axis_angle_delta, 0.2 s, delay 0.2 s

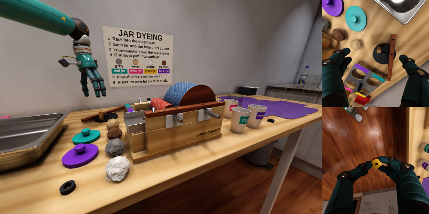R 461 -207 1064, 2 2 -100, 77 64 3, 13, tips 0 -15 144, 12 16 146, -12 14 146. L 487 507 997, -1 -11 -99, 16 98 -11, 113, tips 0 66 146, 12 -65 146, -12 -65 147. Base. Head 27 17. Camera 191 42 1084, 85 43 -30, 45 -89 0

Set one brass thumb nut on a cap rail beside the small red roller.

right position: 0.0 0.0 0.0; rotation: 0.62 0.75 0.23 0.1; gripper: 0.0; thumb: 0.0 1.8 -0.9; index: 0.0 -1.8 -0.7; middle: 0.0 -1.3 -0.5
left position: -0.2 1.2 -5.3; rotation: -0.04 0.09 1.00 5.0; gripper: 11.4; thumb: 0.0 0.1 0.0; index: 0.0 -0.1 0.1; middle: 0.0 -0.1 0.1
base: 0.0 0.0 0.0
